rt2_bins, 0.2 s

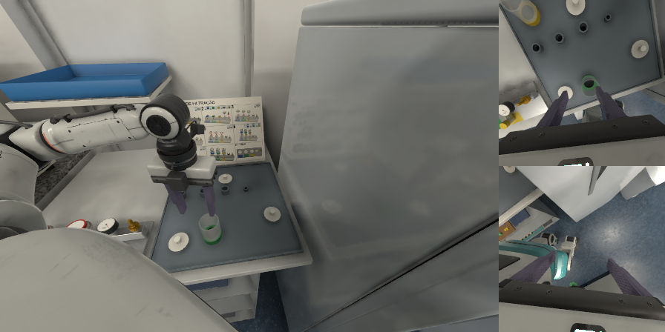R 161 -243 1179, 0 0 -100, 0 -100 0, 128. L 296 301 999, 0 1 -100, 45 -89 -1, 69. Base. Head 31 40. Camera 143 44 1373, 65 40 -64, 52 -85 0

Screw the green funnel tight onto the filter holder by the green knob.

0 128 128 128 128 128 128 0 132 114 114 128 128 129 118 128 128 128 128 128
